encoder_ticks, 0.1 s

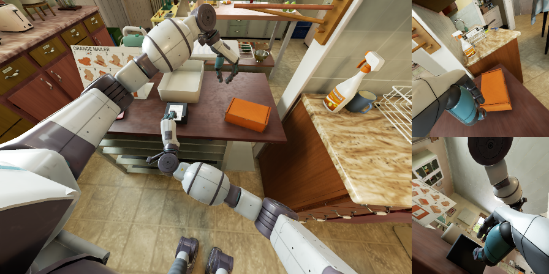R joints 50 3 -81 97 -66 -65 83, 581 338 82, 83 27 -49, 46 17 87, 27, tips 21 34 153, 30 82 155, 6 82 154. L joints 86 34 -50 80 86 -83 -36, 807 130 229, -4 3 -100, -28 96 4, 12, tips 21 -42 153, 29 -74 154, 6 -75 154. Torso joints 490. Base. Head 18 55. Camera 178 22 625, 55 18 -82, 31 -95 0
2622,2080,1123,3153,1301,1307,2998,27,21,34,153,30,82,155,6,82,154,3030,2429,1482,2962,3025,1103,1640,12,21,-42,153,29,-74,154,6,-75,154,490,0,0,2048,2254,2673

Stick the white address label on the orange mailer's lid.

2629,2076,1127,3139,1305,1316,3006,27,22,34,154,30,82,155,6,82,155,3030,2430,1482,2963,3025,1103,1640,12,21,-41,153,29,-74,154,6,-75,154,490,0,0,2048,2254,2673
